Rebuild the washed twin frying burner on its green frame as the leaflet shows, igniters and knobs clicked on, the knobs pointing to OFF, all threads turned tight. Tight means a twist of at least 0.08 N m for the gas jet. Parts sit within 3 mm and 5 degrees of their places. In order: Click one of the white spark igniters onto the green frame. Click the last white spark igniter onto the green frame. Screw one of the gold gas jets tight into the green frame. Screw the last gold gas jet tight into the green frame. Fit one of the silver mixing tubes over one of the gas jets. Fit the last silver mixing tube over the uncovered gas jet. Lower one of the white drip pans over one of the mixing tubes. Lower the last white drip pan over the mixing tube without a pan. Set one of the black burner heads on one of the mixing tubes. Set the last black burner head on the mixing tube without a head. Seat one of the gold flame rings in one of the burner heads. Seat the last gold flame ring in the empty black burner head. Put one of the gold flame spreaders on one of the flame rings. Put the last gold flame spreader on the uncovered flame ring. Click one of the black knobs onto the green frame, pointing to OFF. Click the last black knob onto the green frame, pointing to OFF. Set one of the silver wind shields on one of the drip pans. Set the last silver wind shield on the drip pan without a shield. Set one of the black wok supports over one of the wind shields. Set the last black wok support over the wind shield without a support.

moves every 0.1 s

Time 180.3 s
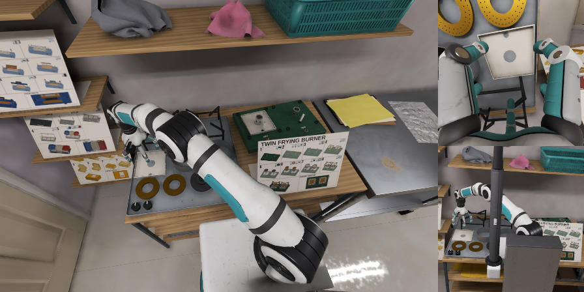C554 R407684381500600500443500582126t500429647i567478647m541557647r458557647l433478647e480584319

hold
hold
R502507500
R502517500
R502525500
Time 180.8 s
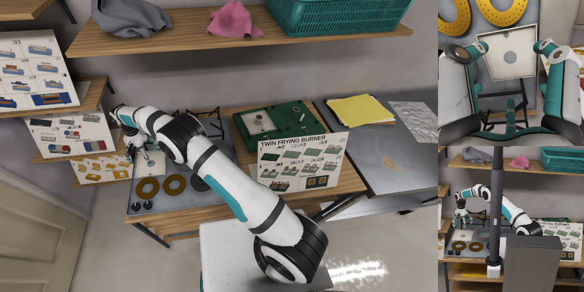C554 R407690381500600500443500582126t500429647i567478647m541557647r458557647l433478647e480586320

R501527500
R502529499
R502528499
R501528499
R501527499
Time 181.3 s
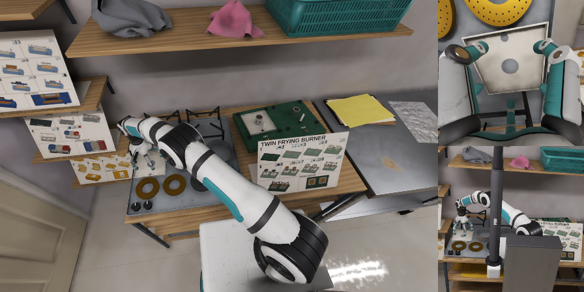C554 R407706381500600500443500582126t500429647i567478647m541557647r458557647l433478647e478597322

R501523499
R502518499
R502513498
R502509498t500498500i502500500m501502500r499502500l498500500
R501506499t500495500i505498500m503505500r497505500l494498500
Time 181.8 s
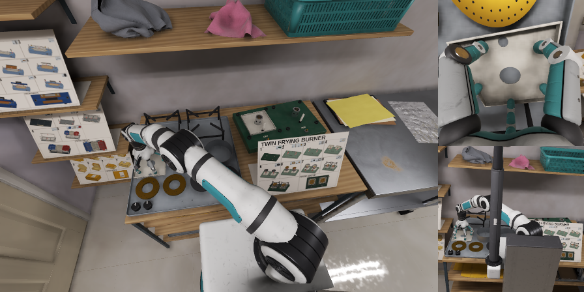C554 R408715381500600500443500582128t500428647i568478647m542558647r458558647l432478647e477604323

R501504500t500492500i508498500m505507500r495507500l492498500
R501501499
hold
Rt500496499m503503499r496505499l495498499
Rt500495499m504503499r496506499
Rt500494499m505504499r496507498l494497499
Rr495508498l493497499
R502500499t500493498m506505498l492497498
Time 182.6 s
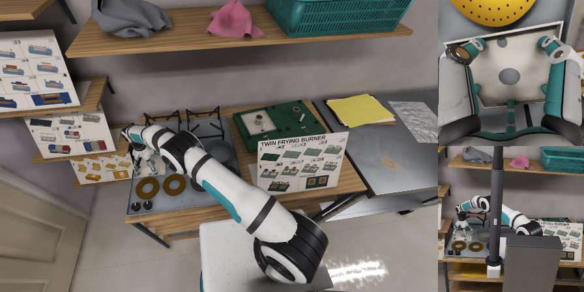C554 R407716381500600500443500582135t500424647i575476647m544562648r456560648l428477648e477605323

R502494498t500492498r494509497
R502487497m507506498r494510497l491496498
R501478496t500491498r494511496l490496497
R503473492t500490498m508507497r493512496
R503465488m509507497l489496497
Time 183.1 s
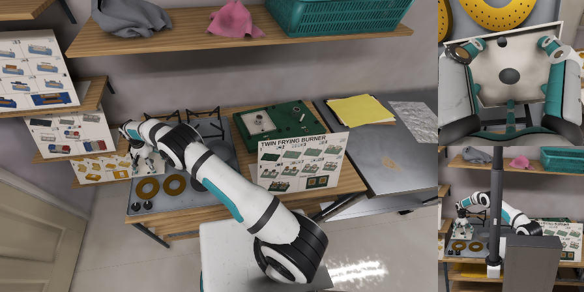C554 R408706379500600500443500582135t500424647i575476647m543562648r455560647l428477648e478597321

R503458487t500489498m510508497r492513496
R502453490t500488497m510508496r492514495l488495496
R502451495m511509496r492515495l487495496
R501450498t500487497r491516495l486495496
R501450499t500486497m512510496r491517495
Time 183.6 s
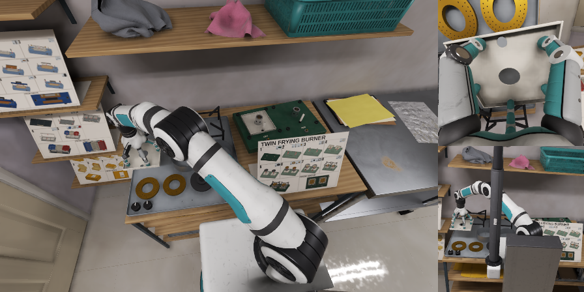C554 R408681376500600500443500582135t500424647i575476647m544562647r455560647l428476648e481578317

R501451499t500485496r490517494l485495495
R501454499m513511495r490518494l484494495
R501462499t500484496m514511495r490519494
R502472499t500484495m514512494r489520493l483494494
R502484499t500483495m515512495
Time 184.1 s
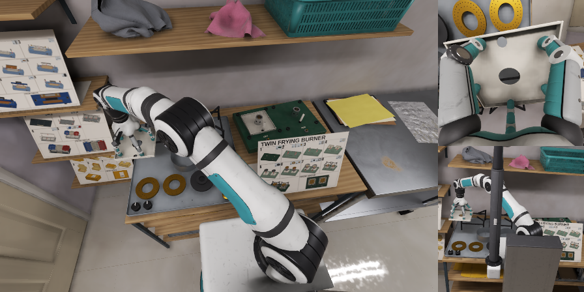C554 R408661376500600500443500582135t500424647i575476647m544562647r455560648l428477647e485569314

Rm516513494r488521492l482493493
Rt500482495r488522492l481493494
Rt500482494m517514493r488523491l481493493
Rr487523491l480493493
Rt500481494m518515493r487524491l479492493
Rm518515492r486524490
R501498499m519516492r486525490l478492492 B500498500
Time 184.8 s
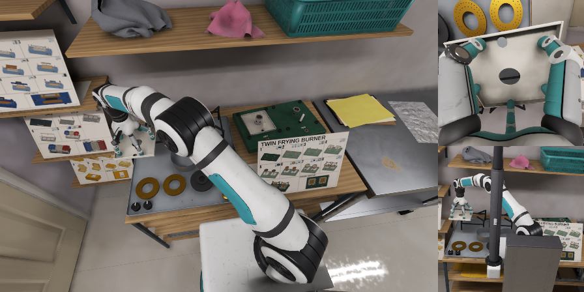C554 R408661376500600500443500582135t500424647i575476647m544562648r455561648l428477647e485569314

Rt500480494m519516491r485526489l477491492 B500497500
Rm520516491 B500496500
Rm520517491r485527488l476491491 B500496500
Rm521517491r484528488l475490491 B500495500
Rm521518490r484528487 B500494500
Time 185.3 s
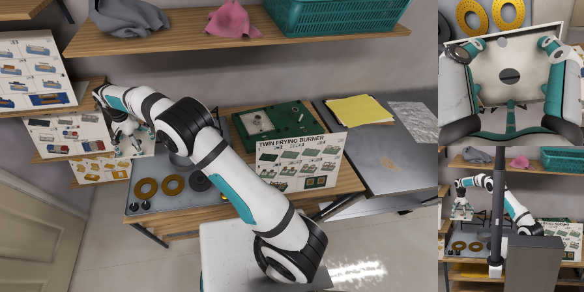C554 R408661376500600500443500582135t500424647i575476647m544562648r455561648l428477647e485569314

Rm522518489r484529486l474490490 B500493500
Rr483529486l474489490 B500492500
Rm523519489r483530486l473489490 B500491500
Rt500479494m523519489r482531486l472489489 B500491500
Rt500479493m524519488r482531484l472488488 B500491500
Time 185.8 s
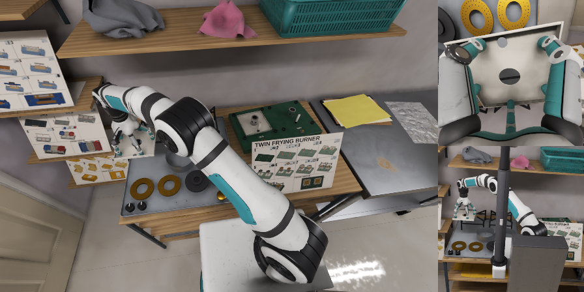C554 R408661376500600500443500582136t500425647i575476647m543563647r455561648l428477648e484569314

Rm525520488r482532484l471488488 B500490500
Rt500478493l471488487 B500490500
Rm526520487r481532483l470487487 B500490500
Rr481533483 B500489500
Rr480533482l469486486 B500489500
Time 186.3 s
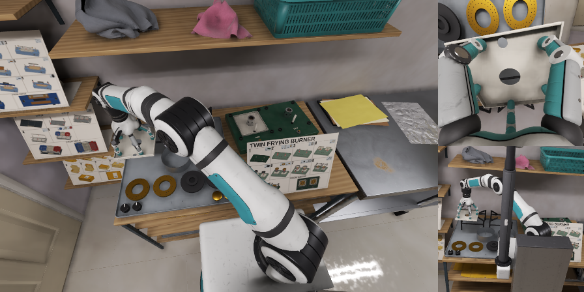C554 R408661376500600500443500582136t500425647i575476647m544563647r456561648l428478648e484569314

Rm527521486l468486485 B500490500
Rr479534481l468485485 B500490500
Rm528521485l467485484 B500490500
Rr479535480 B500491500
Rm529522485r478535480l466484484 B500491500
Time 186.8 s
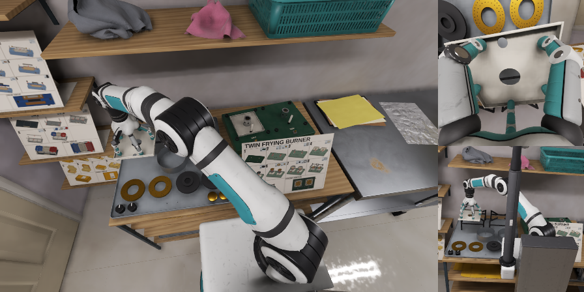C554 R408661376500600500443500582136t500425647i575476647m544563647r455561647l428478647e484569314

Rr478536480 B500491500
Rm530522484l465483483 B500492500
Rr477537479l464483483 B500493500
Rm531523483l464482482 B500494500
Rr477537478l463482481 B500495500
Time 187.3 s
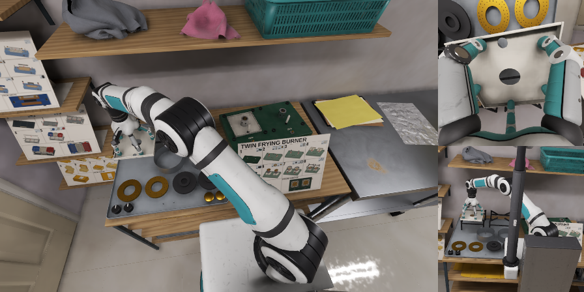C554 R408661376500600500443500582136t500425647i575476647m544563647r455561647l428478647e484569314

Rm532523483 B500496500
Rm532523482 B500496500
Rm533524482r477538478l462481480
B500498500
Rm534524481
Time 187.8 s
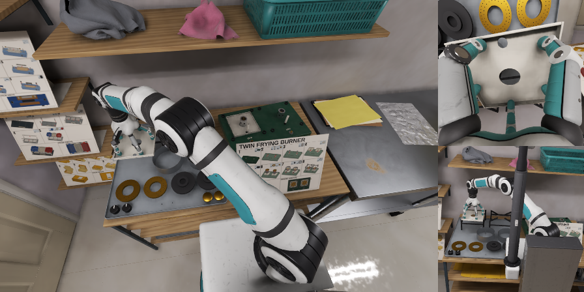C554 R408661376500600500443500582136t500425647i575476647m544563647r455562647l428478647e485569314

Rl461480479 B500494500
B499484499
Rm535525480l461480478 B499472500
Rl460480478 B500461500
Rl460479478 B500452500
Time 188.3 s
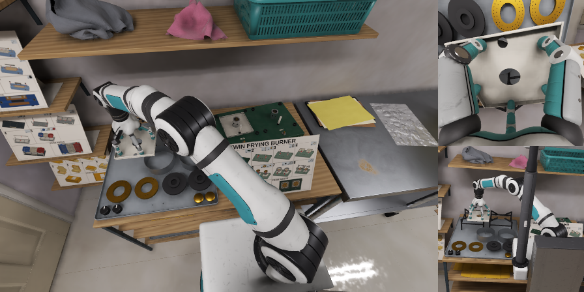C554 R409661376500600500443500582136t500425647i575476647m544563647r456562647l428478647e484568314

Rm535525479l460479477 B500445500
Rm536525479 B500440500
B500437499
Rt500477493m536525478 B500436499
Rm537525478r476537478l460478478 B500438500
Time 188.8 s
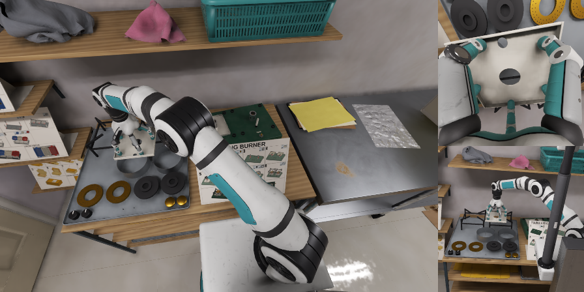C554 R408661376500600500443500582136t500425647i575476647m544563647r456562647l428478647e481569313

B500442500
Rm537526477 B500448500
B500456500
Rm538526477 B500465500
Rl460477477 B500475499
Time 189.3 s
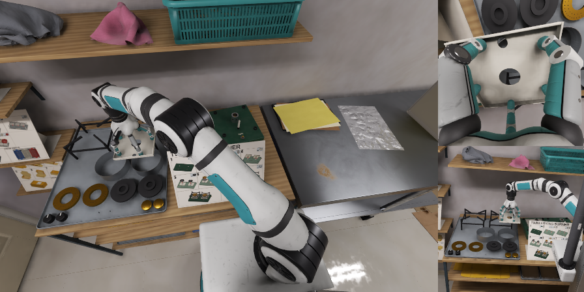C554 R407661376500600500443500582136t500425647i575476647m544563647r456561647l428478647e482570314

Rm538526476 B500487499
Rm539526476
hold
hold
hold
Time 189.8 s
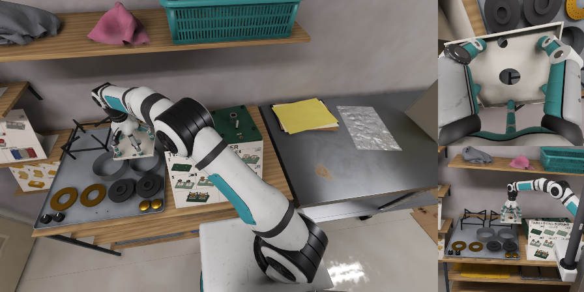C554 R408661376500600500443500582136t500425647i575476647m544563647r456561647l428478647e485570314

Rl461477477
Rl461476477
Rm539525476
Rm540525476
hold
